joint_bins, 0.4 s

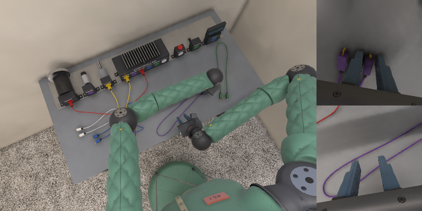R joints 50 52 -107 141 -8 -90 -79, 457 -163 107, 71 -1 -70, -2 -100 0, 31. L joints 59 -10 -98 76 -119 81 19, 552 -383 13, 0 0 -100, -95 -32 0, 22. Torso joints 862. Base. Camera 317 57 1141, 24 -13 -96, -45 -89 1

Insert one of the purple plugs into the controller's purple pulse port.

128 128 128 128 128 128 128 71 129 128 129 130 129 130 129 0 128 128 128 128
